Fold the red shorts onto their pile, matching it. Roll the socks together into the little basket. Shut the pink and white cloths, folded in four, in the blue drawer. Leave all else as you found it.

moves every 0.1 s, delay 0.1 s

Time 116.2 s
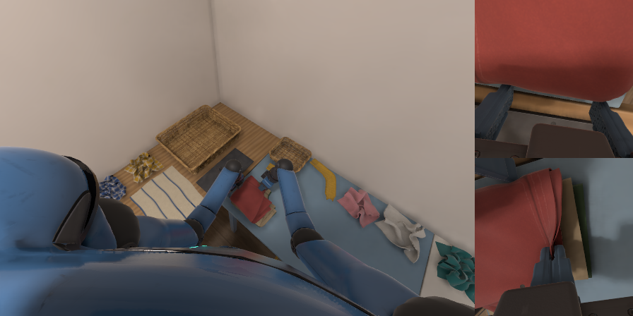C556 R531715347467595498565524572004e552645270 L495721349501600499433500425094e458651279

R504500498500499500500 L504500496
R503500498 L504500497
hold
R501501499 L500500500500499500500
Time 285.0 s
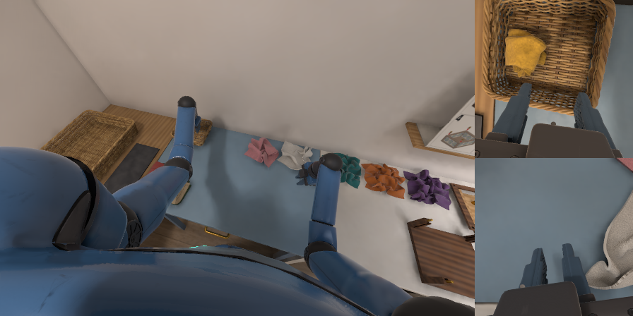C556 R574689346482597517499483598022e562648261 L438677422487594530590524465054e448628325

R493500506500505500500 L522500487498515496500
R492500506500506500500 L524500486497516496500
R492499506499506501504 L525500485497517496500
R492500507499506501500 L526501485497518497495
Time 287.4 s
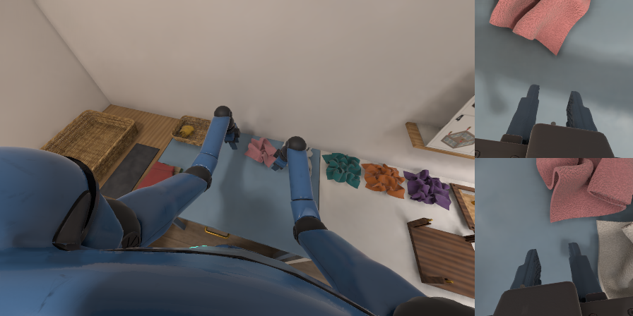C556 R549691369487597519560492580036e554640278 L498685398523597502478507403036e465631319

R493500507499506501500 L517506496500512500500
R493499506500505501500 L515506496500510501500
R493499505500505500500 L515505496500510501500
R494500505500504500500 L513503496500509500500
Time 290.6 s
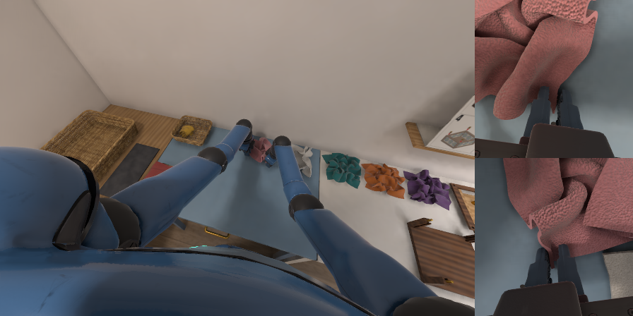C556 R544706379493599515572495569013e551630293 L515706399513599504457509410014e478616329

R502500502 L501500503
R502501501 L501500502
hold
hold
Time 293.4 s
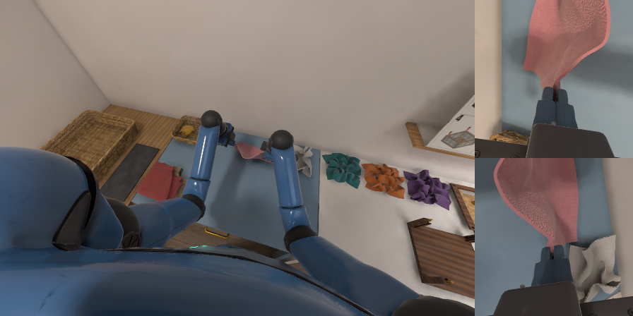C556 R533662368497591542533461586003e547643272 L492662384530591529465539415005e458645299

R493472492507497497500 L485472488507496498500
R493473492507497498500 L486472489507496498500
R493473493507497498500 L487474489507496497500
R494476494506497498500 L488477490506497497500
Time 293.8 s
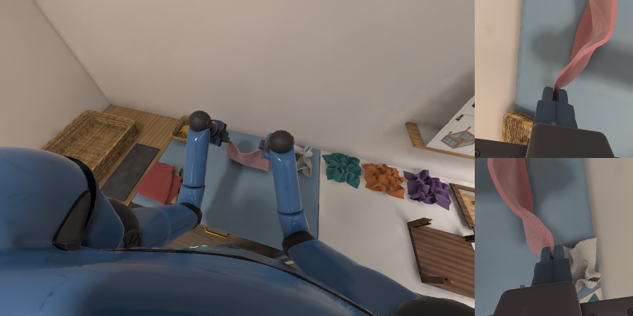C556 R530650364498586552527451583002e545644270 L486650379532586541472550418004e456647293

R494479494506498498500 L489479491505497498500
R496483495505498498500 L491483493504497499500
R497487496503498499500 L494487495504498499500
R498493498 L497492497
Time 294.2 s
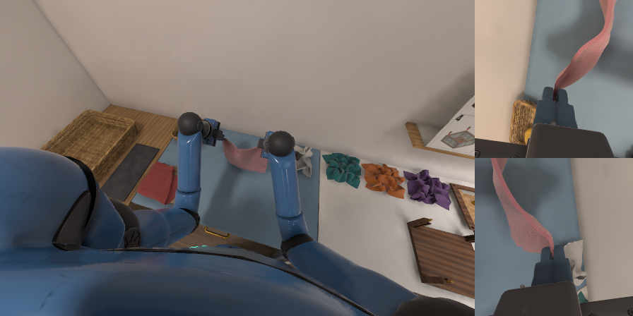C556 R528641362499581558523444579002e544645269 L481641376532581549477556421004e454648290

R499498500501500500500
hold
hold
hold
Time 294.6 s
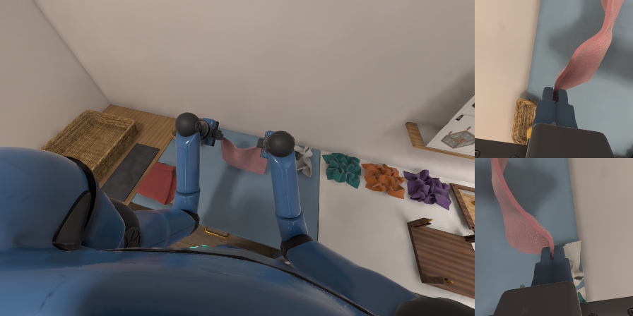C556 R528640362499581559523443579002e544645268 L481640375532581550477557421004e453648289

hold
hold
L500500500
hold
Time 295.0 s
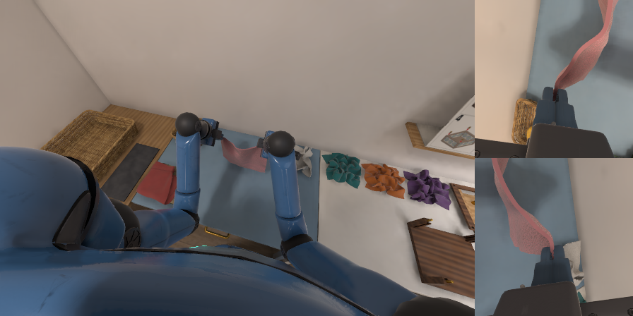C556 R528640362499581559523443579002e544645268 L481640375532581550477557421004e453648289

hold
hold
hold
hold
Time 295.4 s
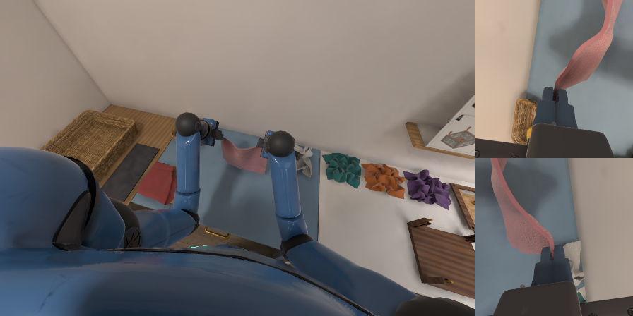C556 R528640362499581559523443579002e544645268 L481640375532581550477557421004e453648289

hold
hold
hold
hold
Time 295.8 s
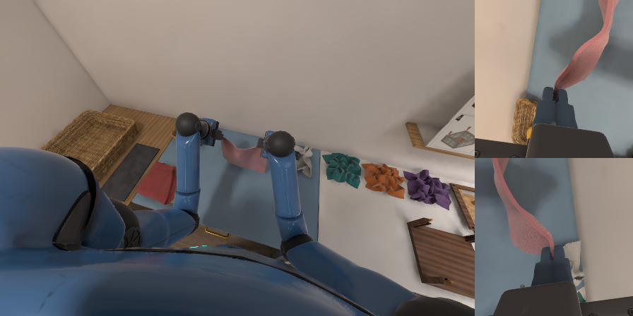C556 R528640362499581559523443579002e544645268 L481640375532581550477557421004e453648289

hold
hold
hold
hold
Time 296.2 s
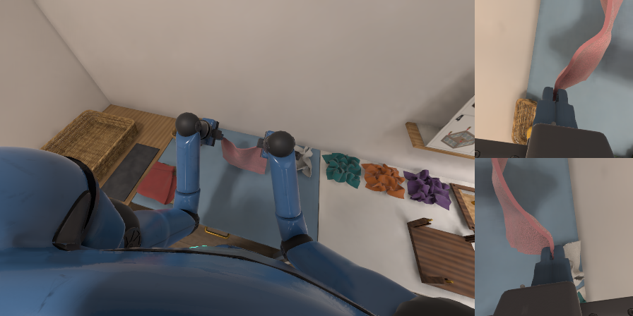C556 R528640362499581559523443579002e544645268 L481640375532581550477557421004e453648289

hold
hold
hold
hold
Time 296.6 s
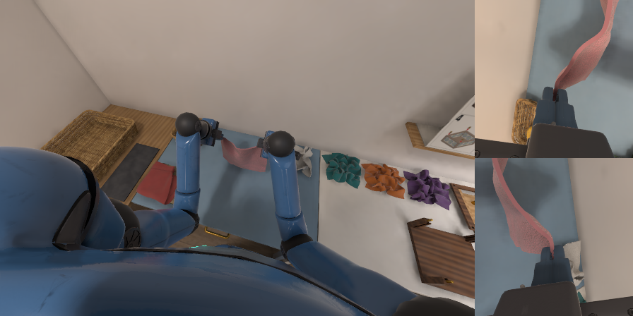C556 R528640362499581559523443579002e544645268 L481640375532581550477557421004e453648289

hold
hold
hold
hold
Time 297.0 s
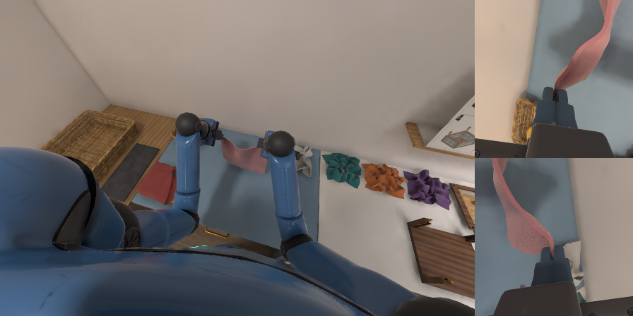C556 R528640362499581559523443579002e544645268 L481640375532581550477557421004e453648289

hold
hold
R500501497 L498502497
R500504494 L497504495
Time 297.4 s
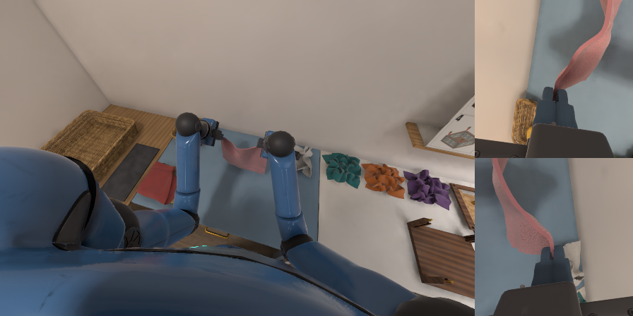C556 R528640362499581559523443579002e544645268 L481640375532581550477557421004e453648289

R499506491 L495506493
R498507490 L494507491
R498508489 L494508490
R498509488 L494509489
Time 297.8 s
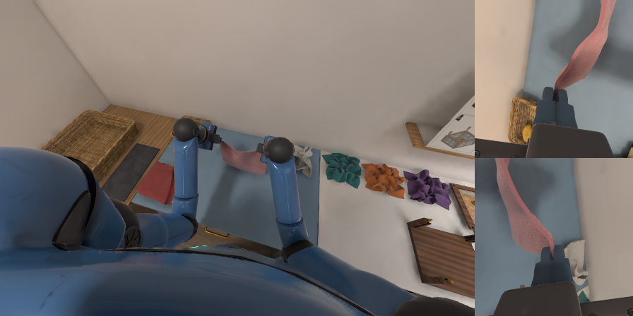C556 R527643358499581559523443579002e544646264 L478643372532581550477558421004e452650285

R498510487 L495510488
R497511487 L496511487499500500500
R497512485499500500500 L495512485
R497513484498500500500 L494513484498500501500
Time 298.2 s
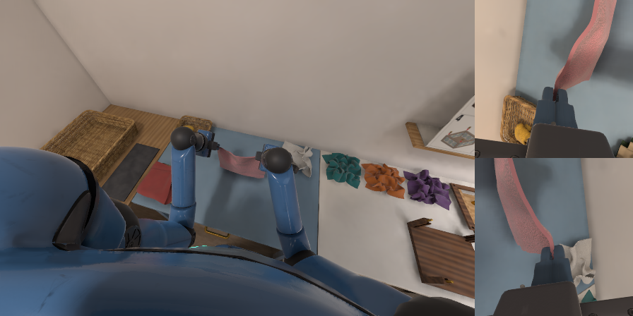C556 R526648352499581559523443579002e545649258 L476648367532581549477557421004e451651278

R496514483498500500500 L494514483498500501500
R496515482497500501500 L495514483498500500500
R496515482497500501500 L495515482497500501500
R496515482497499501500 L495516482497500501500
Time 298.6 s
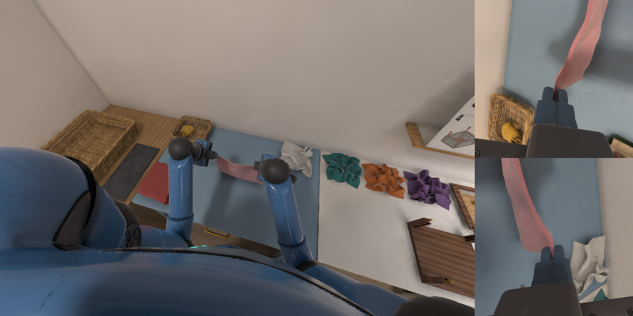C556 R524655345498583556523446581002e547651251 L474654359532583546477554419004e450652268

R495515482497499501500 L495515483497500501500
R495515483497500501500 L495514484497500501500
R495515484497500501500 L495515484496500501500
R496515484496500501500 L495516483496500501500
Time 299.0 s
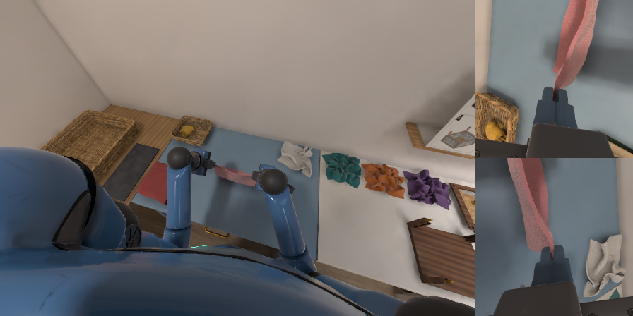C556 R522661337497585552524450583002e549652243 L471661352530585542476550417004e449653260

R495516483495500501500 L496516483496500501500
R495517482495500501500 L496517483495500501500
R496516483495500502500 L495517483494500502500
R496516484494500502500 L495516483494500502500
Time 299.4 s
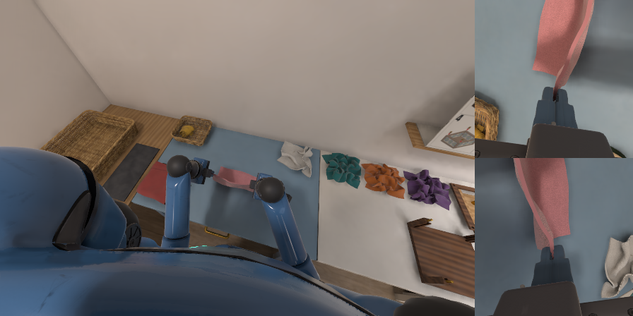C556 R520669330495589546525456586002e551652238 L469669344529589536475543413004e449652252

R496515485494499501500 L496514485495500502500
R496514486495499501500 L496513487495500501500
R497511489496500501500 L497511489496500501500
R498508492497500501500 L498508492497500501500
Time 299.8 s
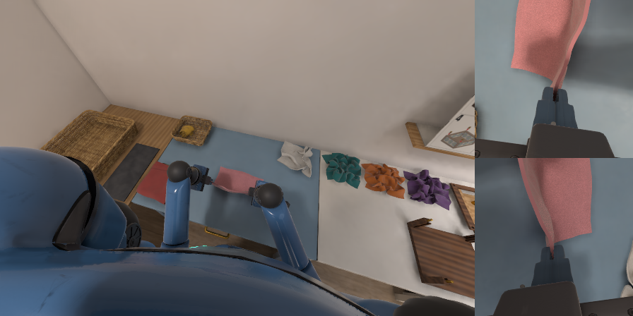C556 R518675323493592539525464590002e553653234 L467675338527592529474536410004e449651247

R499504496498500501500 L499504496
hold
hold
hold
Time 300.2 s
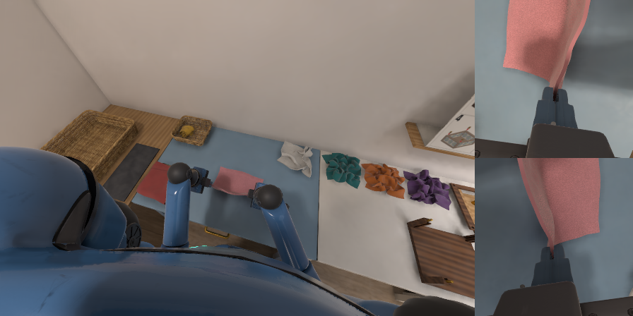C556 R518677322492593537526466590002e553653233 L467676336526593528474534410004e449651246

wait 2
R501499503499500500500 L501499503499500500500
R502499506 L502499507
R504499509498501501500 L503500510498500501500
R504499511497501501500 L504500512497501501500
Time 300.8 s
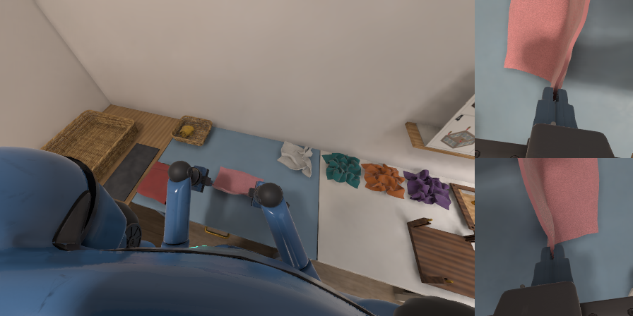C556 R518676323492593537526466591002e552653235 L467676338526593527474533409004e449652248

R504499512497501501500 L505499514497501501500
R505499513497501500500 L505498515497501501500
R506500514496500500500 L505499514497501501500
R505500513496500501500 L504500514497500501500
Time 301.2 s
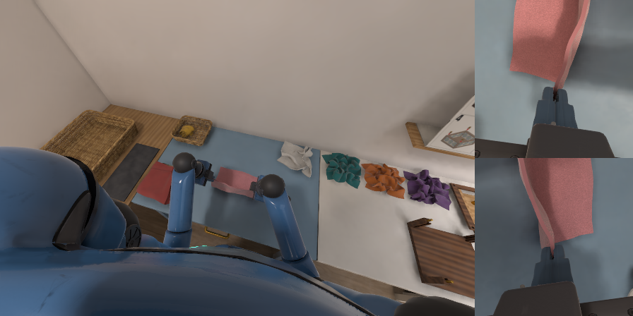C556 R520676328492594533528471592002e550652240 L469676344525594522472529408004e449653258

R505501513496501502500 L504501515496500501500
R505502513496501502500 L505502515495501501500
R505505514495501501500 L505505515495501501500
R505507515494501501500 L505507516495500502500
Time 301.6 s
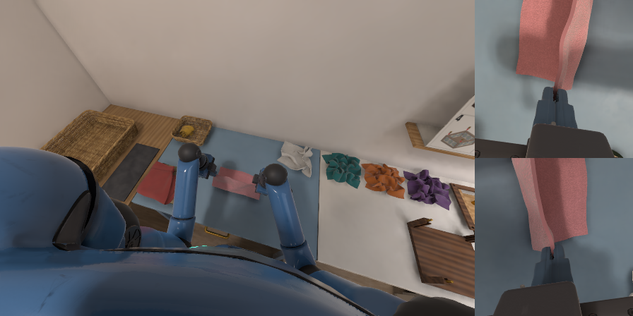C556 R523677334490596527529477593002e549651248 L471677350523596516471523407004e450652268

R505508515494500502500 L505508516494500502500
R505510514494500502500 L505510516494501502500
R505511514493501502500 L505511515494501502500
R505511513493501502500 L505511514493500502500
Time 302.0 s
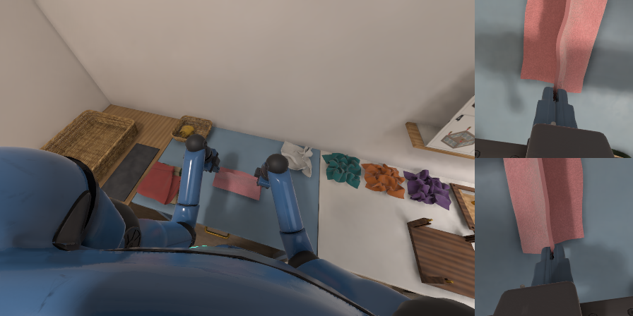C556 R525681341488598518530486594002e548649256 L474681357521598507470514406004e452651279

R505512513493501503500 L505512514492500502500
R505514513492501503500 L505514514492501503500
R505516513491500503500 L505516514492501503500
R505517513491500503500 L504517514492501503500
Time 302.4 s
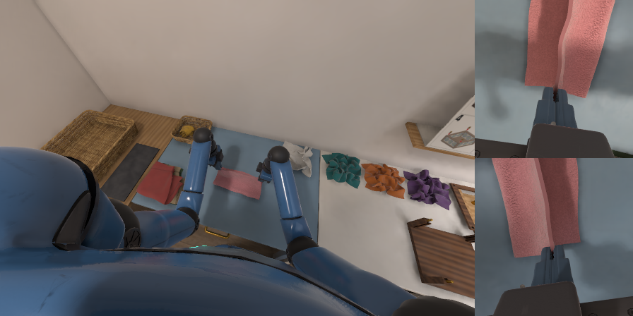C556 R527686347484598507532499595002e548646266 L476686364517598496469501405004e454648290

R504516511492501502500 L503516512492500503495
R503515509492501502500 L503515510492500503500
R502514507492500503500 L503514507492500503500
R501513505492500503500 L502513505492500503500
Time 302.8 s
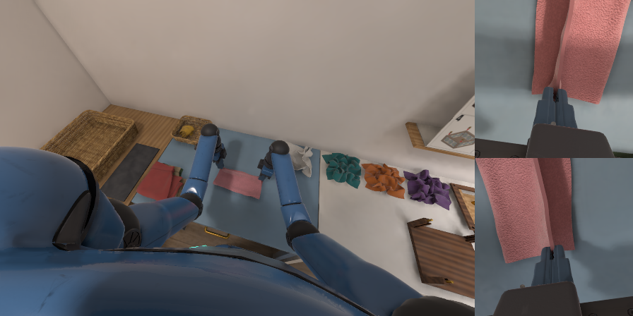C556 R529694352480598494532513594002e549641276 L478694369512598483468487406004e456644301

R501513504492500503500 L501512504492500502500
R501512503492500503500 L501511504492500502500
R501509502493500502500 L500510503493500502500
R501506502495500501500 L500507502495500502500
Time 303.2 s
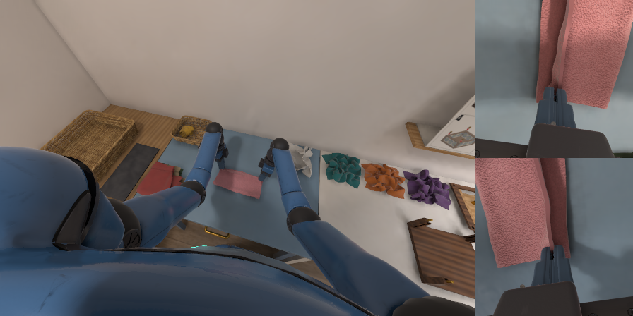C556 R529700354475595481531526592002e550636285 L478700371509595470469474409002e459638310

R500503501497500501500
hold
L500500499
hold
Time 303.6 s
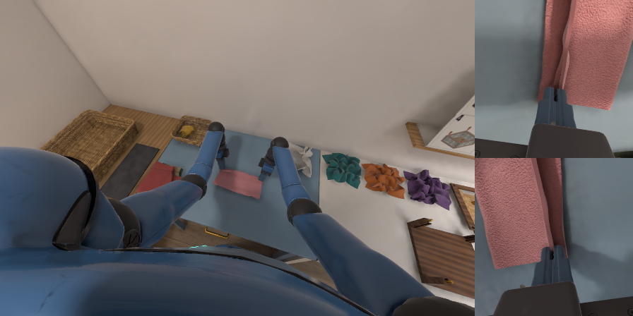C556 R530702354474594476530531590002e550632289 L478702371507594466470470410002e459636314

L500500500
R501501500 L500501502
R501502501 L500502503
R501502502 L500502503
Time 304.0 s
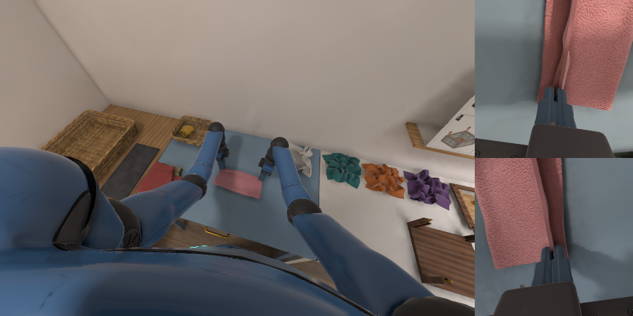C556 R530702354474594477530531590002e550633290 L479702372507594466469470410002e459636314

R501501502500500500510 L501501504500500500510
R502500503500500500507 L501500505500500500508
R502499504500500500517 L501499504500500500518
R501498504 L501498504
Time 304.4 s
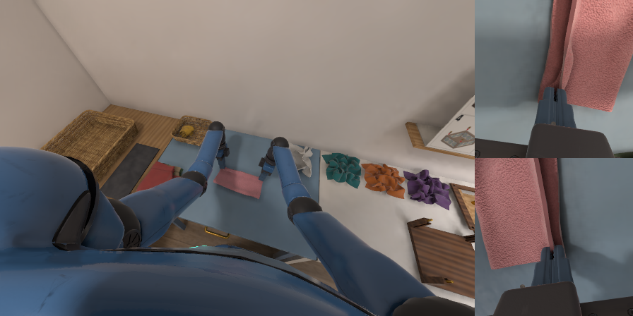C556 R530703355474594477530531590004e550631291 L479703374507594466469469410004e460634316

R501497504 L501497504
R502494504 L502494504
R502491504500500500515 L502491504500500500516
R502487504 L503487504
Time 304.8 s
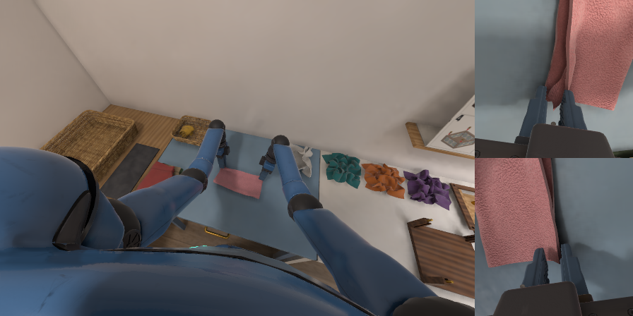C556 R531701357474594477530531590019e550630293 L479701375507594466469469410020e460633318

R503484503 L503483503
R504482504 L503482503
R504482503 L504482504
R506482503501500500500 L508482504
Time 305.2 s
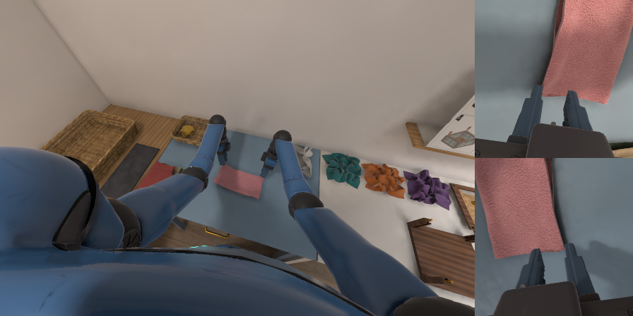C556 R532695359474594477530531590028e551629294 L481695377507594466469470410028e461632319

R509483504501501499500 L513483504501500499500
R515483503502502498500 L519483504502501498500
R520482502503502498500 L525482504503501498500
R524482502505502498500 L531481504504501497500
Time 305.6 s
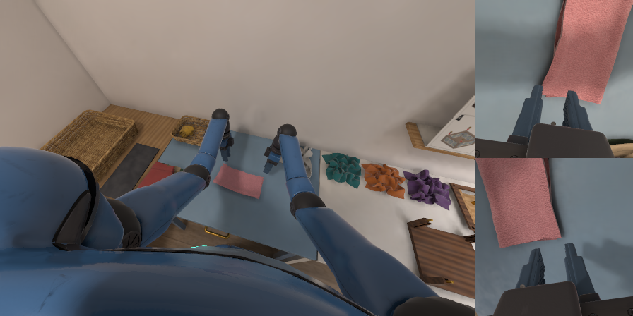C556 R537687361475594479532528590028e553630293 L486687379508594467468471409028e463630320

R527481502506503497500 L536481503505501496500
R531481501506503496500 L541481503506501495500
R533481501506503496504 L544481503507501495504
R535481502507504496500 L546481503507501495500
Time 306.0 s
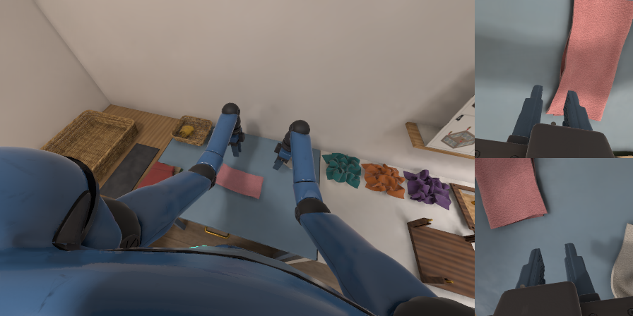C556 R548679361478597488537519591028e556633289 L502679381513596475466480408028e469629320

R536481501507504496508 L548481503507501494508
R537481500508504495500 L549480503507502494500
R536482501508504495500 L549481502508502494500
R536483500507504496500 L548482502508501494500
